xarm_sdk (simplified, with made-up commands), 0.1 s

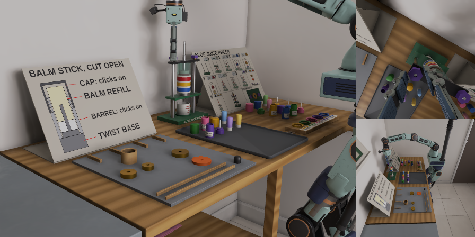R 656 265 273, 0 1 -100, 68 -73 -1, 39. Base. Camera -426 1430 441, 65 -72 -26, -74 -67 1
arm.set_servo_cartesian([656.2, 264.7, 272.5, -179.7, -0.2, 42.9])
arm.set_gripper_position(241)
base.move(0.0, 0.0, 0.0)

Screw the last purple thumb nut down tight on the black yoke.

arm.set_servo_cartesian([656.0, 265.2, 272.6, -179.9, -0.2, 69.0])
base.move(0.0, 0.1, 0.0)
